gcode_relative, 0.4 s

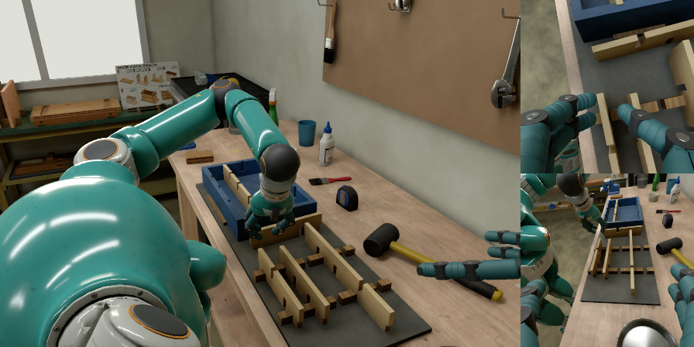R 461 -241 306, -17 87 -46, 99 13 -11, 126, tips 0 -75 146, 12 74 147, -12 74 147. L 345 165 132, 7 42 -90, 96 -26 -5, 22, tips 0 20 145, 12 -19 146, -12 -19 146. Base. Camera 45 -535 637, 34 84 -43, 92 -38 -1

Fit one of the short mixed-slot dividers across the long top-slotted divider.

T2 G91 G1 X-8.4 Y-61.0 Z-24.2 A4.4 B-1.3 C12.6 S22.4
